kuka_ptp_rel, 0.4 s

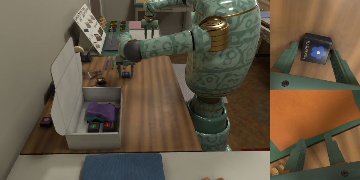R joints 94 77 -91 119 116 -102 -15, 418 -368 113, 0 -1 -100, -100 1 0, 35. L joints 87 11 -97 82 107 -95 26, 497 11 20, 0 1 -100, -97 -25 0, 60. Torso joints 267. Base. Camera 224 1051 648, 17 -81 -57, -98 -20 0

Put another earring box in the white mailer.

L: PTP_REL {A1 0.07, A2 -0.06, A3 -0.02, A4 -0.03, A5 0.13, A6 -0.03, A7 0.45}
L: GRIP(57.3)
